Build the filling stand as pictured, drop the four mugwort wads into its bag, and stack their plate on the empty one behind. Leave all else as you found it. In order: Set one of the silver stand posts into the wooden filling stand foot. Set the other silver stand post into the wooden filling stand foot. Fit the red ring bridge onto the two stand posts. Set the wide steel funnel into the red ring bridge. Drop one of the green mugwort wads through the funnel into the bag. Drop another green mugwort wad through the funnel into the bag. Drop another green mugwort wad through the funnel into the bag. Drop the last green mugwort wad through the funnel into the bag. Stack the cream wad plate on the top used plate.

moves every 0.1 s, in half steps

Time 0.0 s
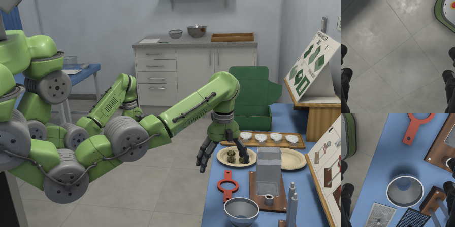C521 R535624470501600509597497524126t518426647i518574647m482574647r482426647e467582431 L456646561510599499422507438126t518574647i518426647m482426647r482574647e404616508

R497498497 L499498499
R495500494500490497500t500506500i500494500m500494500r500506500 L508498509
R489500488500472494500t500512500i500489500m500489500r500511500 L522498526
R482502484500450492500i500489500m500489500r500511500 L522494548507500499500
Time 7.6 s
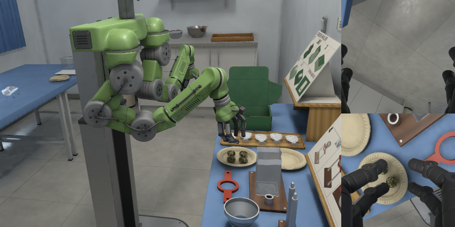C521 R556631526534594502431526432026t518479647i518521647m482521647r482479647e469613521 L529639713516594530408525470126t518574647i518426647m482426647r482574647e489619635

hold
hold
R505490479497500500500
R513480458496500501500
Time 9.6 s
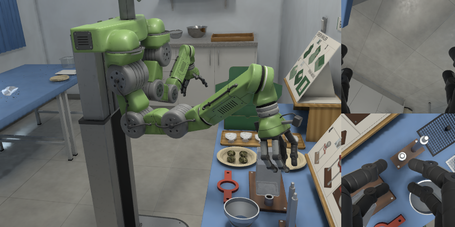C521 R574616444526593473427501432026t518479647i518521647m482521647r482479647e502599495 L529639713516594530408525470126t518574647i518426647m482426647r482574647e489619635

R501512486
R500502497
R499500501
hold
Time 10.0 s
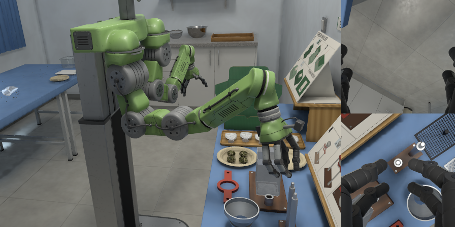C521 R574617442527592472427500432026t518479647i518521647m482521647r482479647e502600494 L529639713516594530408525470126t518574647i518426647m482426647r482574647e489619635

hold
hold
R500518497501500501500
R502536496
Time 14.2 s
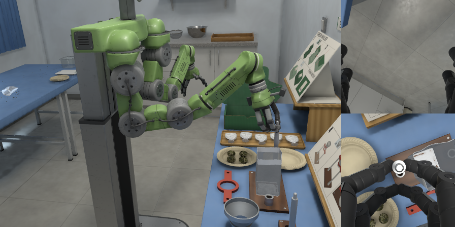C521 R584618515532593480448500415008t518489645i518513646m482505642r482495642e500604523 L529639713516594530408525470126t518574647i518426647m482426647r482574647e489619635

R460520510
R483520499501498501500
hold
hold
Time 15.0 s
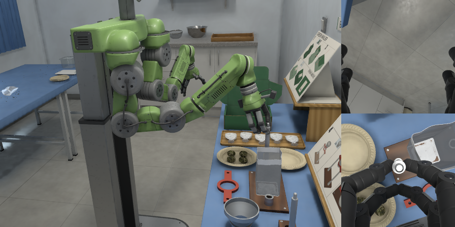C521 R579621516532593482450500413008t518489645i518513646m482505642r482495642e495606523 L529639713516594530408525470126t518574647i518426647m482426647r482574647e489619635

R501510499497500503500
R501514499497500503500
R499518499
R496524498
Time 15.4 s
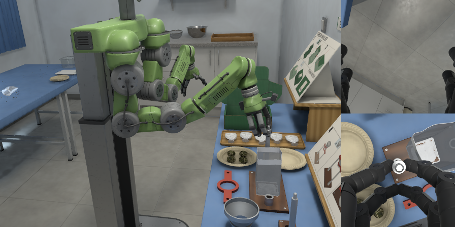C521 R579625516530593480450497413008t518489645i518513646m482505642r482495642e496607524 L529639713516594530408525470126t518574647i518426647m482426647r482574647e489619635

R496528498
R497528500
R499522499
R499512499
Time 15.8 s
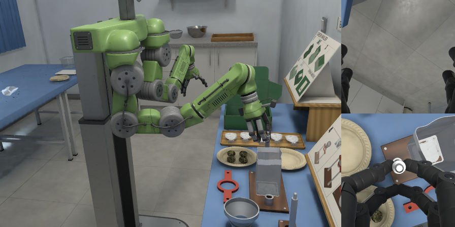C521 R579630516530593480450497413008t518489645i518513646m482505642r482495642e494611524 L529639713516594530408525470126t518574647i518426647m482426647r482574647e489619635

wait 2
Rt500525487i500462476m500471481r500529481
R496496498t500509496i500485494m500489495r500511495
R497494497t500499500i500500501m500500501r500500501
R499492499t500499500i500501500m500501500r500499500
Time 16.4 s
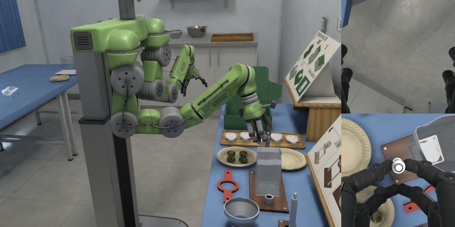C521 R579630516530593480450497413011t518487646i518514647m482506644r482494644e494611524 L529639713516594530408525470126t518574647i518426647m482426647r482574647e489619635

R499492499t500499499i500502499m500501499r500499499
R497490500t500499499i500502499m500501499r500499499
R497478500t500495499i500505499m500507500r500493500
R497462497t500493501i500505500m500510502r500490502
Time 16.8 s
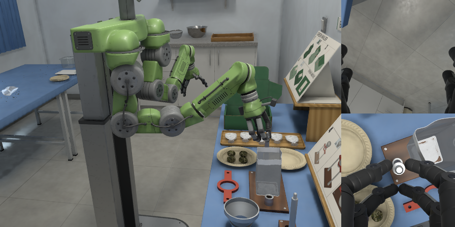C521 R579628516530593480450498413016t518485645i518517646m482508643r482492643e495610524 L529639713516594530408525470126t518574647i518426647m482426647r482574647e489619635

R496442484t500495502m500511503r500489503
R496432466t500497501
R493452433501504499500m500505502r500495502
R491482405
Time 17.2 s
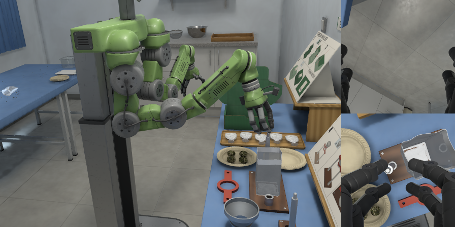C521 R579616509530593480449498414025t518479646i518521646m482519646r482481646e497602521 L529639713516594530408525470126t518574647i518426647m482426647r482574647e489619635

R488498391500504500500
R489502388499504499500m500501500r500499500
R490502389499506499500m500501500r500499500
R488500391
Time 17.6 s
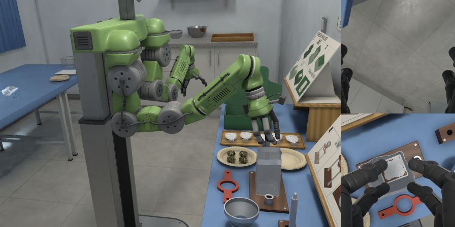C521 R577617486530593479446499416026t518479646i518521646m482520647r482480647e497603512 L529639713516594530408525470126t518574647i518426647m482426647r482574647e489619635

R488500391499504499500
R488502391500506497500
R488502391
R488500391499504499500
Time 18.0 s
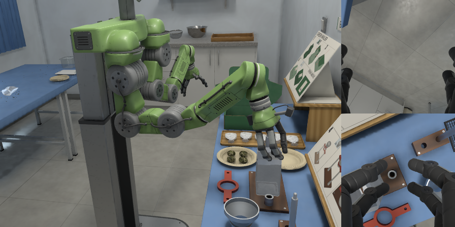C521 R575617462530593479444500417026t518479646i518521646m482521647r482479647e498602502 L529639713516594530408525470126t518574647i518426647m482426647r482574647e489619635

R490500392499504499500
R490500392499506499500
R488502393499506499500
R489502401
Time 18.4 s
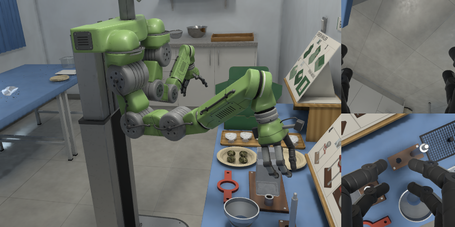C521 R573618439530593478441500419026t518479646i518521646m482521647r482479647e501599491 L529639713516594530408525470126t518574647i518426647m482426647r482574647e489619635

R493512428499502499500
R496520460499502499500
R496514484
hold
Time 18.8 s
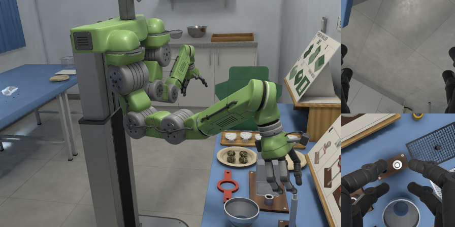C521 R572621428530593477440500420026t518479646i518521646m482521647r482479647e501599485 L529638713516594530408525470126t518574647i518426647m482426647r482574647e489619635

hold
hold
hold
hold
R499500501
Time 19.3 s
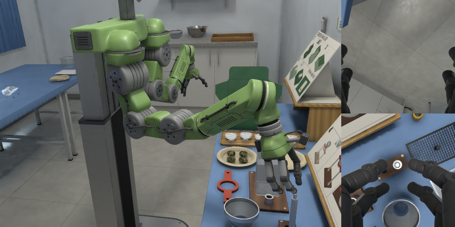C521 R572621428530593477440500420026t518479646i518521646m482521647r482479647e501600486 L529639713516594530408525470126t518574647i518426647m482426647r482574647e489619635

R500500503
hold
hold
hold
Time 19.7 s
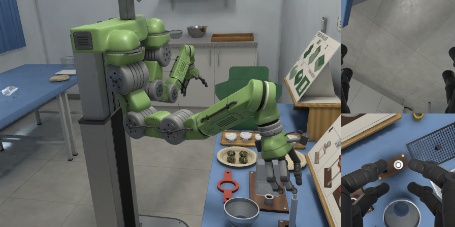C521 R572621429530593477440500420026t518479646i518521646m482521647r482479647e501600486 L529639713516594530408525470126t518574647i518426647m482426647r482574647e489619635

R497514500
R497530500
R497544500
R497546500
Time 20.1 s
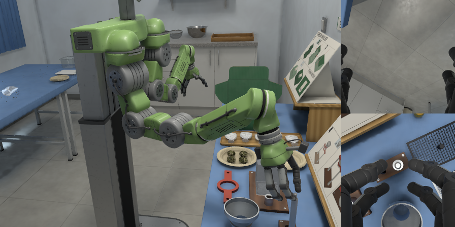C521 R572628429530593477440500420026t518479646i518521646m482521647r482479647e500603487 L529639713516594530408525470126t518574647i518426647m482426647r482574647e489619635

R497542500
R497532500
R499518501
hold
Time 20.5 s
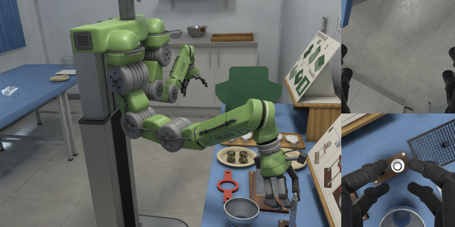C521 R572634429530593477440500420026t518479646i518521646m482521647r482479647e499607488 L529639713516594530408525470126t518574647i518426647m482426647r482574647e489619635

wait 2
Rt500504501i500496501m500495500r500505500
hold
Rt500504500i500496500m500495500r500505500
Rt500506500i500494500m500495500r500505500
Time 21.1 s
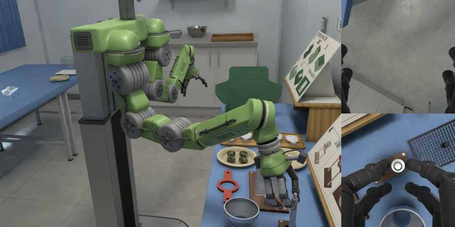C521 R572634429530593477440500420019t518483647i518518647m482517647r482483647e499607488 L529639713516594530408525470126t518574647i518426647m482426647r482574647e489619635

Rt500506500i500494500m500495500r500505500
Rt500505500m500495500r500505500
Rt500506497i500490496m500491496r500509496
Rt500519490i500472485m500474486r500526486
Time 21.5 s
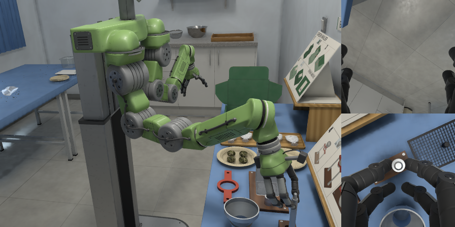C521 R572634429530593477440500420012t518487647i518515648m482511646r482489646e499607488 L529639713516594530408525470126t518574647i518426647m482426647r482574647e489619635

R497488500t500529482i500459472m500463474r500537474
R497464500m500468477r500532477
R497442503501504499500t500530481i500458470m500467475r500533475
R498432507501512499500t500531480i500456468m500465473r500535473
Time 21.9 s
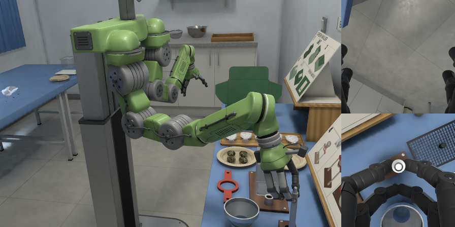C521 R572627429530593477439500421009t518489646i518513646m482505643r482495643e500604487 L529638713516594530408525470126t518574647i518426647m482426647r482574647e489619635

R498440513501532501500t500532479i500455466m500464472r500536472
R499460517506558503500
R501478518511576503500
R501486521517582501500
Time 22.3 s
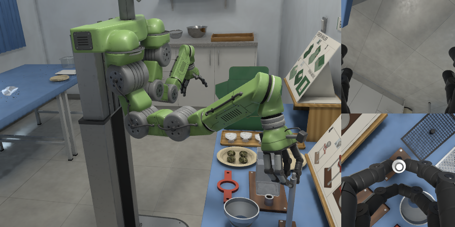C521 R572618432519594472414502449009t518489645i518513646m482505643r482495643e505597488 L529639713516594530408525470126t518574647i518426647m482426647r482574647e489619635

R499490523523580495500
R498494521526580490500
R496496520527578485500e507482490
R495498521528576483500e495484494
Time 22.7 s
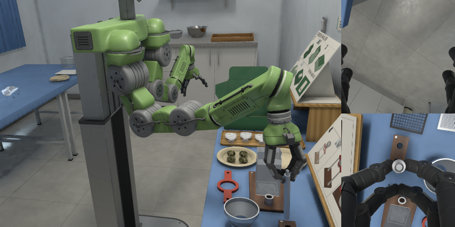C521 R572618437511598481401512507009t518489645i518513646m482505643r482495643e509592487 L529638713516594530408525470126t518574647i518426647m482426647r482574647e489619635

R496498523525578480500e487488501 Le500498497
R495500524521580481500e486496508 Le500504500
R495498524517580486500e488498511 Le501506501
R496498525515582489500e495504510
